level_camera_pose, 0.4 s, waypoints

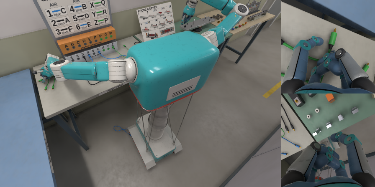R 347 479 1102, -15 98 14, 71 20 -67, 0, tips 0 17 96, 15 0 123, 0 -16 69, -15 0 123. L -719 741 724, -63 77 -9, -76 -64 -11, 0, tips 0 -17 96, 22 0 126, 0 16 69, -14 0 121. Base. Camera 1597, 1 78 62, 100 -1 0
R587620525485598514571520433000t500500500i500500500m500500500r500500500 L320685431437577491424436489000t500500500i500500500m500500500r500500500 B500500500

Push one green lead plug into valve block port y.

Rt500506488m500499507 L324682432t500493489i494500498m500501506r500500502
